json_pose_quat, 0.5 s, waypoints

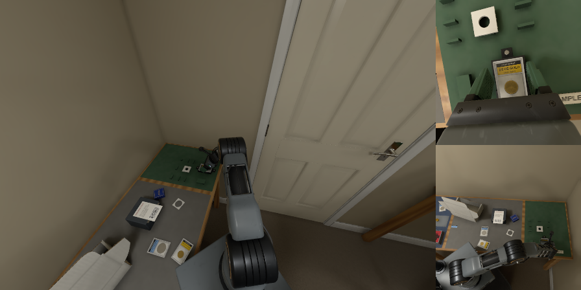R 629 -133 856, 43 45 -78, 72 -69 0, 63. Base. Camera 13 123 1600, 66 -39 -65, -51 -86 0
{"arm": {"position": [0.629, -0.133, 0.856], "rotation": [0.131, -0.867, -0.370, -0.306], "gripper": 0.063}, "base": [0.000, 0.000, 0.000]}

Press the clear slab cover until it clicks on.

{"arm": {"position": [0.628, -0.134, 0.862], "rotation": [0.129, -0.863, -0.371, -0.317], "gripper": 0.038}}
